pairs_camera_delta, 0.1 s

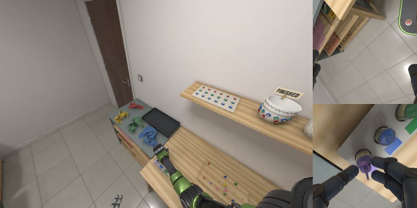R 20 483 945, 1 82 57, 8 57 -82, 18, tips 0 -18 145, 12 17 147, -12 16 146. L -217 608 571, 3 36 93, -4 93 -36, 126, tips 0 75 145, 12 -74 147, -12 -74 147. Base. Camera 1845, 0 -76 -65

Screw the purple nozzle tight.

R: position x=+0 y=-1 z=+1 rotation rx=+0.7 ry=-5.8 rz=-4.3 thumb thumb_x=+0 thumb_y=+0 thumb_z=+0 index index_x=+0 index_y=+0 index_z=+0 middle middle_x=+0 middle_y=+0 middle_z=+0 | L: position x=+0 y=+0 z=+0 | base forward=+0 left=+0 turn_left=+0.0
